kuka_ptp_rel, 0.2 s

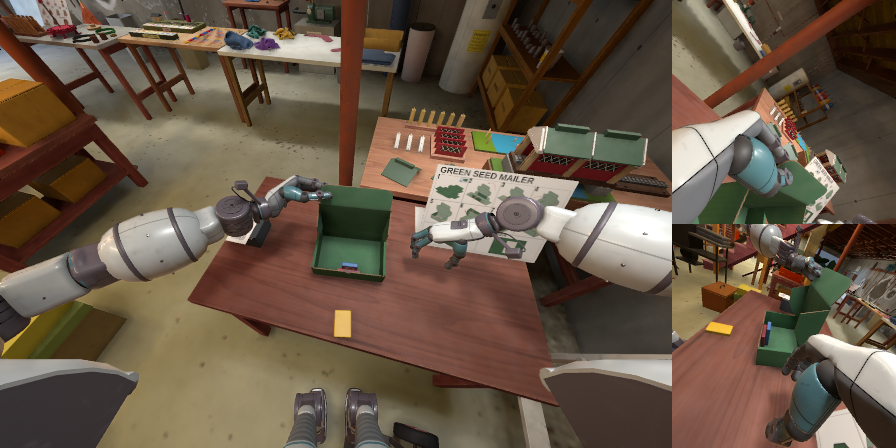R joints 52 78 -70 117 102 -43 -40, 443 -298 123, -15 8 -99, 42 91 1, 79, tips 21 8 153, 30 107 155, 5 107 154. L joints 48 58 -66 116 143 -5 12, 570 28 279, -11 -99 -3, -97 10 21, 0, tips 21 -47 153, 29 -65 154, 6 -64 154. Torso joints 555. Base. Head 0 54. Camera 120 0 745, 59 0 -81, 0 -100 0

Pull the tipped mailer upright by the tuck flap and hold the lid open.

R: GRIP(78.6)
L: PTP_REL {A1 4.39, A2 -0.37, A3 -4.51, A4 -1.86, A5 0.72, A6 -0.10, A7 2.87}
L: GRIP(0.6)
